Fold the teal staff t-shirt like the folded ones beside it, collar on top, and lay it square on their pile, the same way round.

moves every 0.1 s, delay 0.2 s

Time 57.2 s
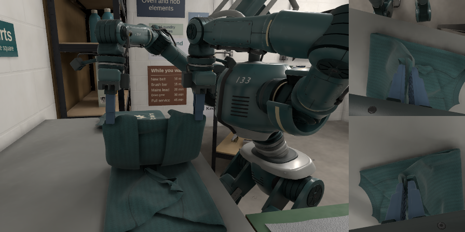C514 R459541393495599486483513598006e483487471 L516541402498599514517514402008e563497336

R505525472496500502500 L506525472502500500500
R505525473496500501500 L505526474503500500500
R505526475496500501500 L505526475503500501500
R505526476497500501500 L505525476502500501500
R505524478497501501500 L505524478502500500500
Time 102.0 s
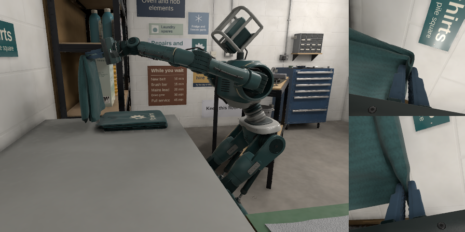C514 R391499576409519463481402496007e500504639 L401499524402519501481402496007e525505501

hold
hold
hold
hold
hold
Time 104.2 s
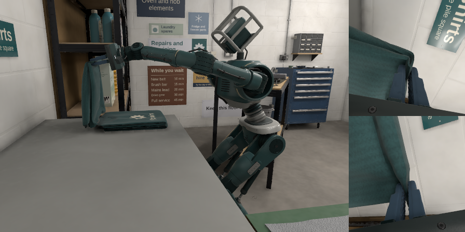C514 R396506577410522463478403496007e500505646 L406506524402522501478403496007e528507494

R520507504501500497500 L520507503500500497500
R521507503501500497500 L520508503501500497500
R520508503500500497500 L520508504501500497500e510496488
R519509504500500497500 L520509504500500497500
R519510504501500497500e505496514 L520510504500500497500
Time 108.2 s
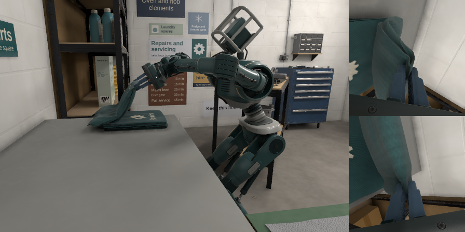C514 R443536585420549465451413490007e508506675 L453536534412548503452413491007e546509471

R515515503501500497500 L515515503500500496500
R517517503501500497500 L516517504500500497500
R517519504501500497500 L517518504501499497500
R518520504501500496500 L518520503501500496500e503503497
R518520504501500496500 L519521503501500496500
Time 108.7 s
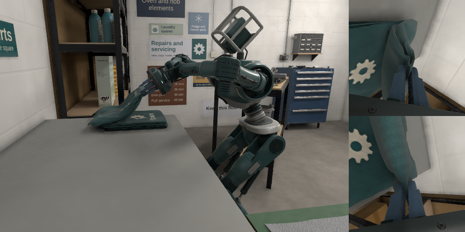C514 R451545587422553466447416490007e508508678 L460544535415553503447416490007e547512470

R519521504500500496500 L519521504500500497500
R519522504500500497500e501505504 L519522504500500497500
R518521504501500497500 L518521504501500496500
R517520503501500497500 L517521503501500496500
R516520503500500497500 L516520503500500497500
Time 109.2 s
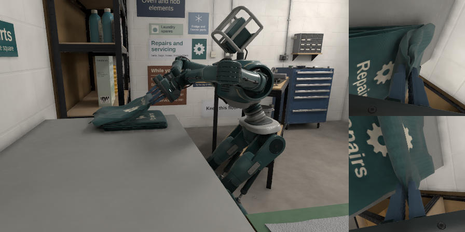C514 R461556589426558466442419489007e509512681 L470556537418558504442419489007e548515468

R515520503500500497500 L515520503500500497500
R514518503501500497500 L514518503
R513517502 L513517503501500498500
R511516502500500498500 L511516502501500498500e499505501
R509514502 L510514501500500498500e499503501
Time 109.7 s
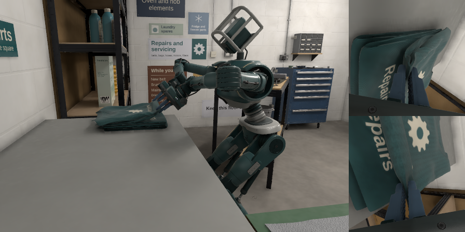C514 R468566591428562467438422488007e508516682 L478566539421561504439422488007e548519467

R508511502 L508511502
R507509501500499499500 L506509502500500499500
L504505501
R501501500500500499500
R501500500
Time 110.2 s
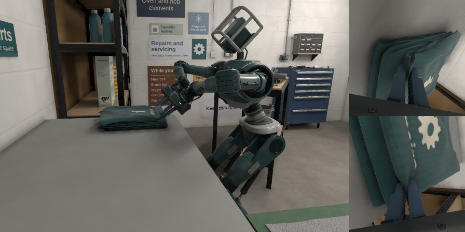C514 R473572592430563467437423488007e508520682 L483572540422563505437423488007e548522467

L500500500500500499500
hold
hold
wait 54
R500500500500500500525 L500500500500500500525
hold
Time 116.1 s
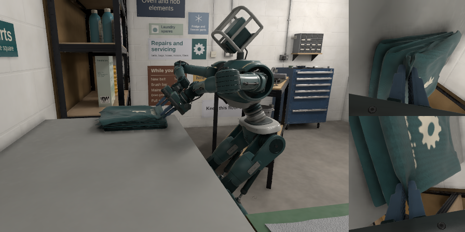C514 R473572592430563467437423488007e508520682 L483572540423563505437423488007e548522467

hold
hold
hold
hold
hold
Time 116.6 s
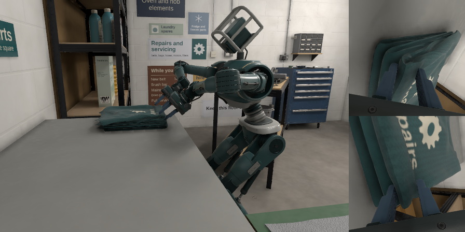C514 R473572592430563467437423488032e508520682 L483572540422563505437423488031e548522467

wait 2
R501499500 L500499500
R502499500 L502499500
R505499501501500499500 L505499501501500499500
R509499502501500498500 L509499502501500498500
R511499502501500497500e501494500 L511498502500500498500
R512499502500500497500e502493501 L512498502500500497500
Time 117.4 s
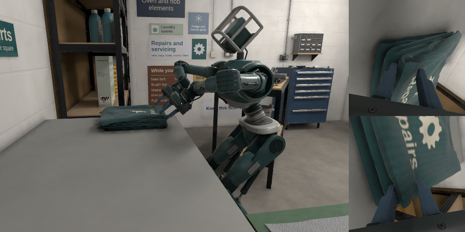C514 R474572592430564467436424488032e508520682 L484572540423564505436424487032e548522466

R514498502500500497500 L514498502501500496500
R516498503501500496500 L516498502501500496500
R516496503501500495500 L516496502501500495500
R515495503501500494500 L515495502501500494500
R512494503501500494500 L512494502501500494500
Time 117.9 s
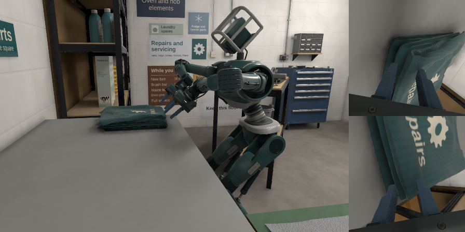C514 R482571593435569468431428487032e509516683 L492571541427568506431428487032e550520466

R509491502502500494500 L509491501501500495500e503489501
R506484502502500494500 L507483500501500495500e505485501
R504476503501500495500 L506476499501500494500e507484500
R504471503501500495500 L504471498501500494500e509483499
R503469503501500494500 L503468498501500495500e509482500
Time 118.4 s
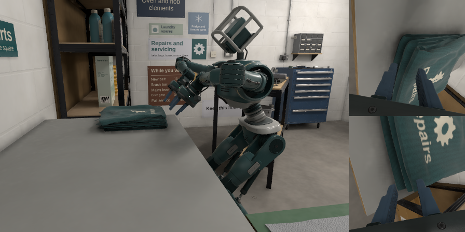C514 R487566594442575470425436485032e511512684 L497566542434575507425435486032e552516465

R501469503501500495500 L502469497501500495500
R499470504501500496500 L500470497501500496500
R497471503501500496500 L498471497501500496500
R496472502501500496500 L497472497500500496500
R495472502501500497500 L495472496500500497500
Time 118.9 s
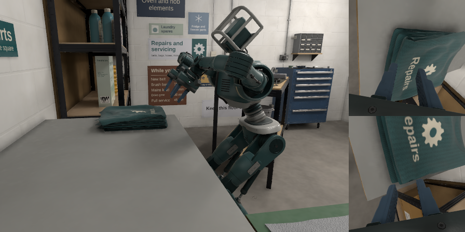C514 R488550596449581471419443484032e516504687 L499550541441581509419443484032e556507465

R493473502501501498500 L494473496500500498500
R492474502500501498500e504489498 L493473495501500498500
R491474502500500498500 L492474495501500498500
R490474502500500498500 L492474495500500498500
R490476502501500498500 L492476495500500498500
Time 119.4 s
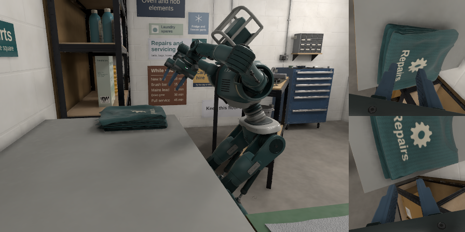C514 R485535597453584472416448484032e518499686 L496535539446584509416448484032e557502466

R494485501 L494485497
R498495500500500500500 Le502496501
L500500500
hold
R500500500500500500540 L500500500500500500540
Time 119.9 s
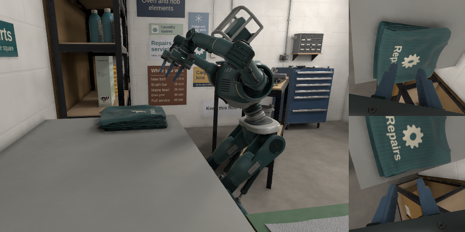C514 R482525598456585472415450484032e518496685 L493525537448585510415450484032e557499468

R502498502500500499540 L502498499500500500540
R505496503500500498540 L505496499500500499540
R507493504501500498540 L509493499500500497540
R509492504501500497540 L510492499501500497540
R510491505501500497540 L511491499501500497540
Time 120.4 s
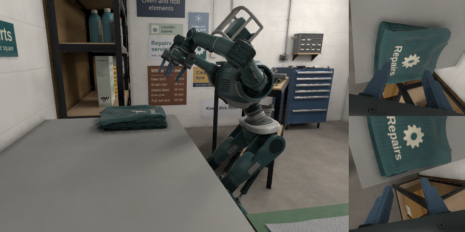C514 R483525599457586472414451484050e519496685 L494525537449585510415451484056e558499467

R511491506501500496540 L512491498501500496536
R512490506501500496533 L513490498501500495500
R511490505501500496500 L513490498500500496500
R510491505500500496500 L512491499500500497500
R510492505500500496500 L511492499501500497500
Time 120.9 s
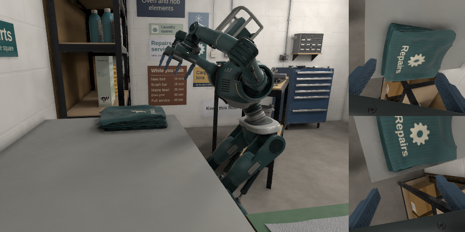C514 R488520602462589473411457483095e520494686 L501520536455589511411457483101e560497467

R508493504 L509493499501500497500
R506495503501500498500 L507494499500500497500
hold
R501499500
Re502497500
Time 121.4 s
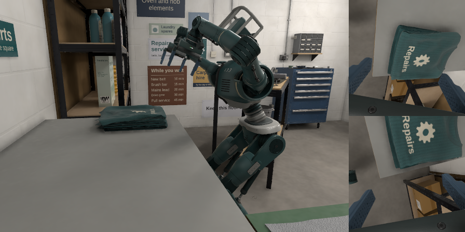C514 R493516604467591474409462482110e522493687 L506516535460591512409462482110e561495467

R500500500
hold
hold
hold
hold
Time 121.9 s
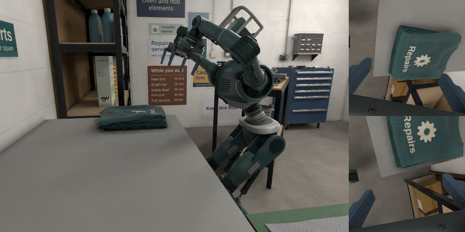C514 R493515604468591474409463482110e522492687 L506515535460591512409463483110e561495467

hold
hold
hold
hold
hold
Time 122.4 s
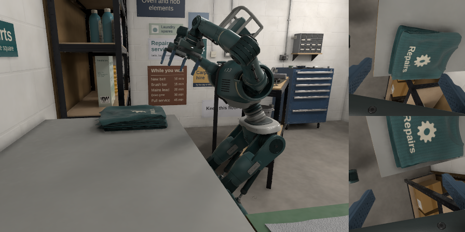C514 R493515604468591474409463482110e522492687 L506515535460591512409463483110e561495467

hold
hold
hold
hold
hold
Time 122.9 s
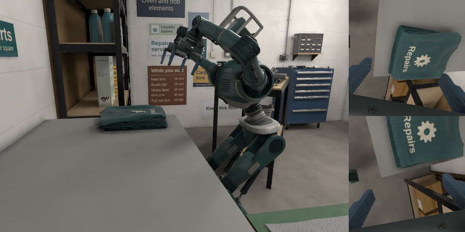C514 R493515604468591474409463482110e522492687 L506515535460591512409463483110e561495467

done
